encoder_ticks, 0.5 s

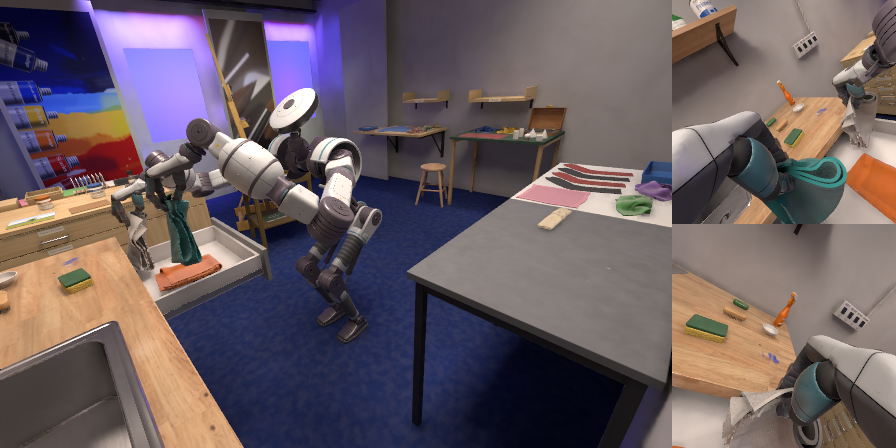R joints 110 34 -56 102 32 -98 62, 884 -141 1003, 23 -5 -97, 93 -27 23, 2, tips 16 41 154, 29 61 154, 7 65 155. L joints 113 46 -44 108 67 -85 28, 793 177 1118, 19 -9 -98, -90 38 -21, 3, tips 23 -41 154, 29 -66 156, 6 -63 154. Torso joints 282. Base. Camera 978 1212 1407, -58 -71 -41, -75 66 -8
3302,2431,1416,3208,2408,933,2756,2,16,41,154,29,61,154,7,65,155,3338,2572,1552,3274,2805,1078,2364,3,23,-41,154,29,-66,156,6,-63,154,282,0,0,2048

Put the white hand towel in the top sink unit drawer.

3296,2424,1411,3191,2394,941,2762,0,24,75,141,29,42,145,7,53,149,3338,2572,1552,3274,2806,1078,2363,0,25,-75,141,29,-42,145,7,-54,149,282,0,0,2048
